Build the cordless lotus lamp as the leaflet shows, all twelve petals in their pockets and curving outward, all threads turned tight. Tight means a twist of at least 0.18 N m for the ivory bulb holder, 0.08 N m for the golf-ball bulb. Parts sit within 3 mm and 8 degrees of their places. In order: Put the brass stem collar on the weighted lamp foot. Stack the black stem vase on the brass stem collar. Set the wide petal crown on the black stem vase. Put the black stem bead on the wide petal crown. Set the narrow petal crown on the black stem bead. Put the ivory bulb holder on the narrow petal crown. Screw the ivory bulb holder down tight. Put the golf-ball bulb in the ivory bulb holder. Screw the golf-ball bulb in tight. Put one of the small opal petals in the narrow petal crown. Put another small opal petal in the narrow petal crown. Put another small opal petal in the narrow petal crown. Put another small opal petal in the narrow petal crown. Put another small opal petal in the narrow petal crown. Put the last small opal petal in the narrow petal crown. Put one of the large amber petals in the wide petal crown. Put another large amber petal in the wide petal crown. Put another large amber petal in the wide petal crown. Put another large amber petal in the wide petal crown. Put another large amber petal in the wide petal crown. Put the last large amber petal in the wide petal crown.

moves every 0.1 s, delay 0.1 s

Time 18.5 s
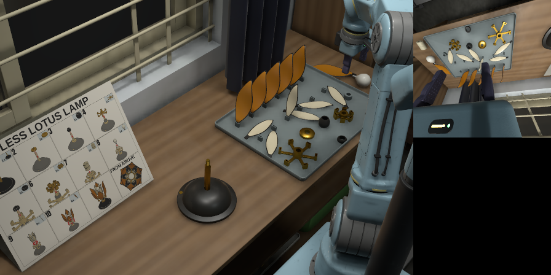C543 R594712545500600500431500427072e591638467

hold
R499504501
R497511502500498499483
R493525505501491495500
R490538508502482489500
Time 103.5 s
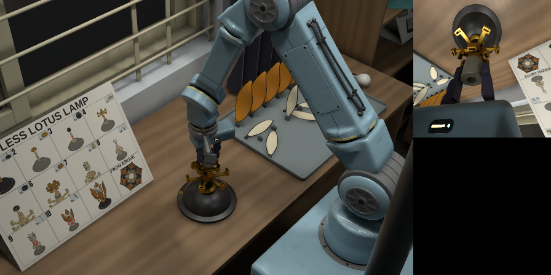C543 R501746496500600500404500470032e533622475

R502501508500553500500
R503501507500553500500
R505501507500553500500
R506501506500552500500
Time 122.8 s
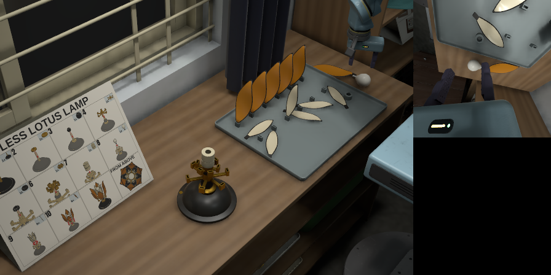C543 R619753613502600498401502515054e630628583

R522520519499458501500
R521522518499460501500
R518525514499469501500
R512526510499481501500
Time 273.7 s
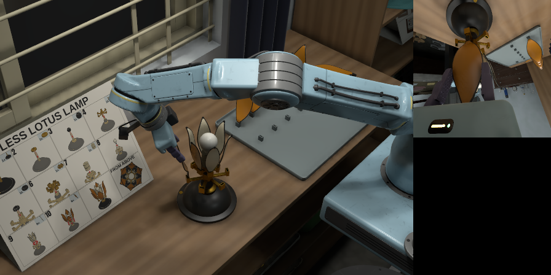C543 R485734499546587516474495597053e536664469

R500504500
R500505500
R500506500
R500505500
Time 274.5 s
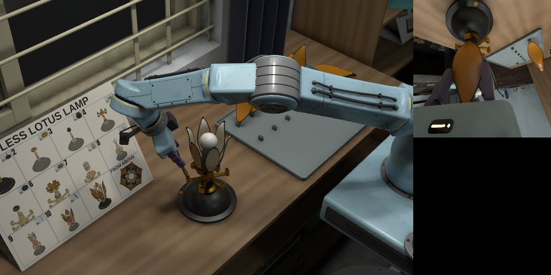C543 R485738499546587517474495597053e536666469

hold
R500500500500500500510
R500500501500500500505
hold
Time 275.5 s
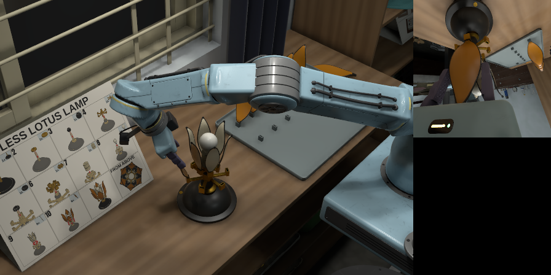C543 R485738500546587517474495597059e535666469

R494488498
R491483497
R489479496
R490480497
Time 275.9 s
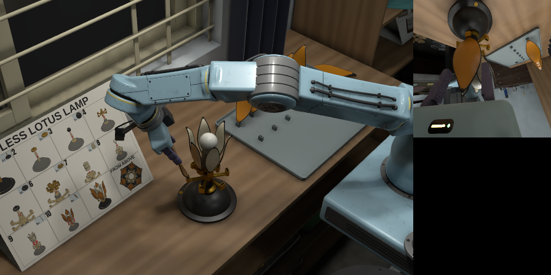C543 R483733499546587517474495597059e535667470

R492485497
R495491498
hold
hold
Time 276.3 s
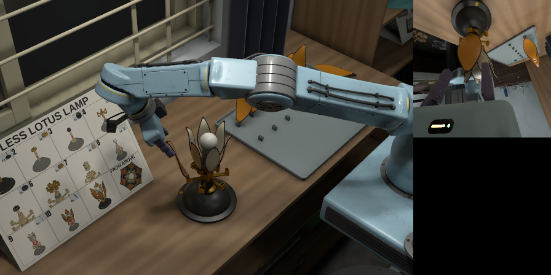C543 R479726497546587516474495597059e534668472

R500500500
hold
R500499500
R500496500
R500492500
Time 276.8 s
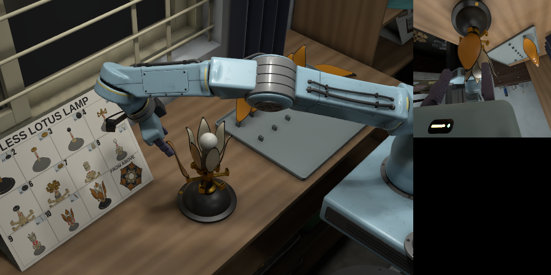C543 R479726497546587517474495597059e534668473

R500488500
R500486501
R500487501
R500491500
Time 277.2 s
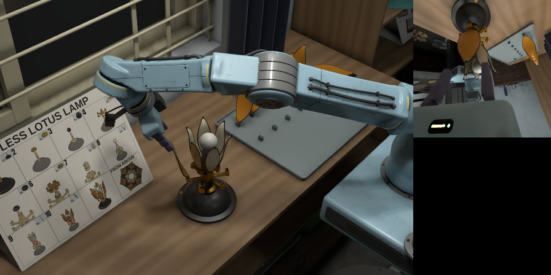C543 R479721497546587517474495597059e535666473

R500495499
hold
R500500500
hold
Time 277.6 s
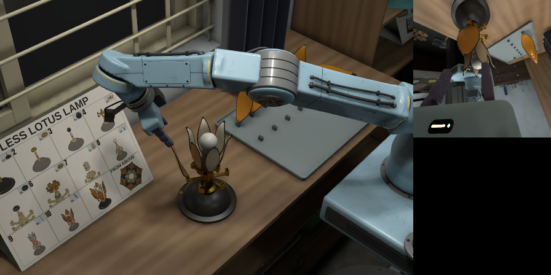C543 R479718497546587517474495597059e535666473

B500499500
B500494500
B500485500
B500475500
B500465501
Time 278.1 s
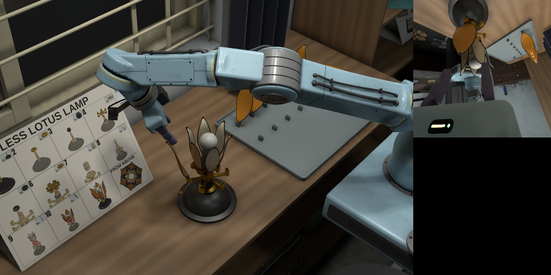C543 R482718500546587517474495597059e537666476

B500457501
B500450501
B500444501
B500440501
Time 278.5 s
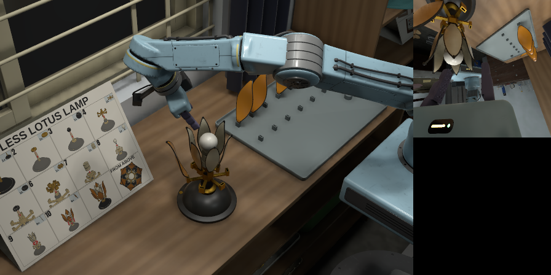C543 R495718515546587517474495596059e550666489

B499437500
B499435500
B500436501
B500439501
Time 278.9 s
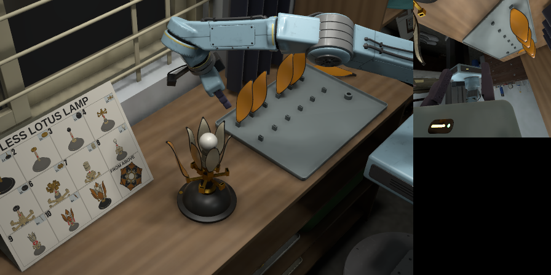C543 R515718535546587517474495596059e569666509

B500443501
B499449501
B499455501
B500463501
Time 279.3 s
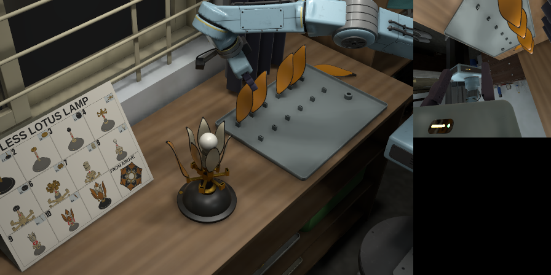C543 R532718552546587517474495596059e586666527

B500472500
B500482500
B500492500
hold
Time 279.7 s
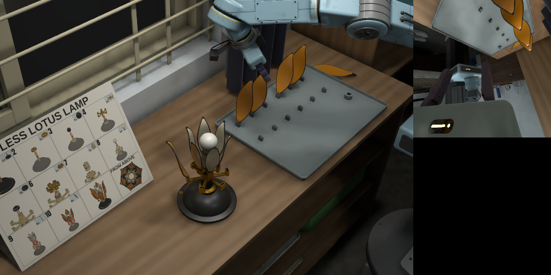C543 R539718560546587517473495596059e595666537

hold
hold
hold
R501504502497495500509
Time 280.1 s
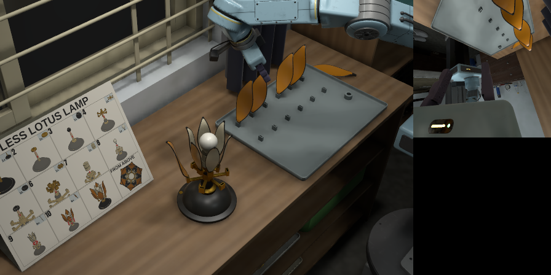C543 R539718560546587517473495596059e595666537

R502508505492488501500
R502510507486478501500
R501510507481468502500
R501510506479463503500
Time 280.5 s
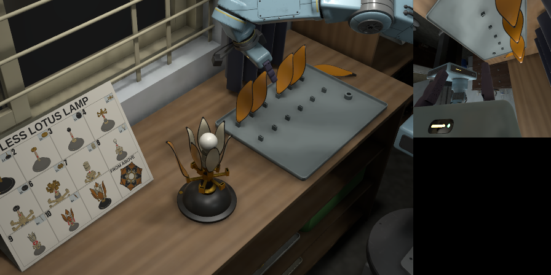C543 R539722563541590514450509586068e596662538

R502509506479460504500
R501509506480459505500
R501509506481459505500
R501509506482458506500
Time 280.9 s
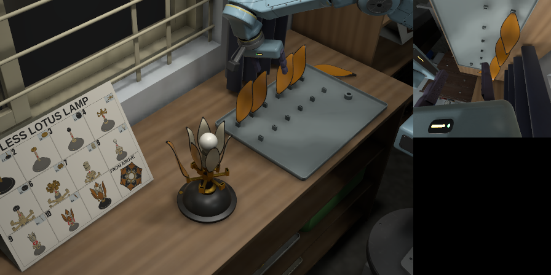C543 R540726565529596506410525535068e600653544

R501509506484459507500
R502509507486457508500
R502508507487458509500
R501508507488457510500
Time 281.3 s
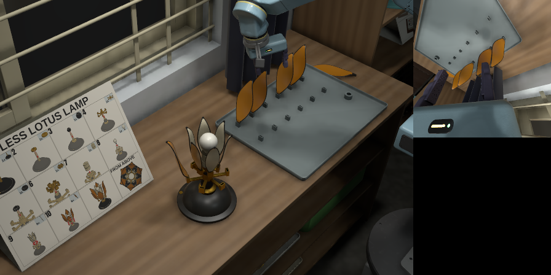C543 R541731568517599498407515468068e604646554

R501508507490457511500
R502508506492457512500
R502508506493457513500
R501509507494457514500
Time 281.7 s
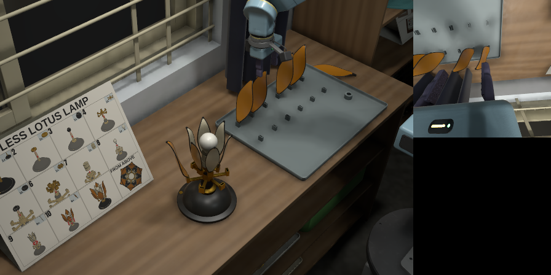C543 R541734571503599490446494416068e609642566

R501509507496457515500
R501509506498457515500
R501509505499457516500
R500510505500458517500
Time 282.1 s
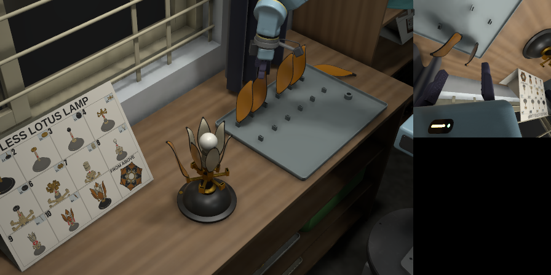C543 R542739574490598483512484402068e613642580

R501510505502459518500
R501513504502464516500
R500516502502472513500
R500515502502485508500
